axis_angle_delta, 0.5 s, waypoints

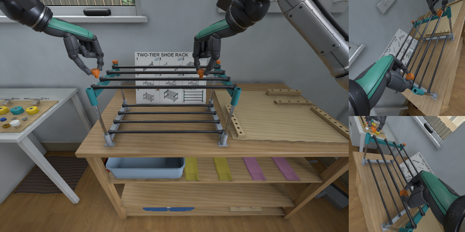R 599 -81 326, 8 7 -99, 76 64 11, 9, tips 16 29 124, 16 61 126, 7 45 63, -10 43 56, -22 42 51. L 598 242 326, 8 -7 -99, -76 64 -11, 10, tips 15 -29 124, 15 -62 125, 7 -45 63, -10 -43 57, -21 -42 51. Base. Head 0 27. Camera 166 2 470, 80 0 -60, 0 -100 0

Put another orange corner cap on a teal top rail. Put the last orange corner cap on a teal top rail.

right position: 0.1 -0.1 -0.1; rotation: 0.81 0.57 0.09 0.1; gripper: 0.0; thumb: 0.2 1.8 -0.5; index: 0.2 -1.8 -0.6; middle: 0.0 0.0 0.0; ring: 0.0 0.0 0.0; little: 0.0 0.0 0.0
left position: 0.1 -0.1 0.0; rotation: 0.82 0.57 -0.01 0.1; gripper: 0.0; thumb: 0.1 -0.7 -0.2; index: 0.1 0.7 -0.2; middle: 0.0 0.0 0.0; ring: 0.0 0.0 0.0; little: 0.0 0.0 0.0
base: -0.9 3.1 0.0
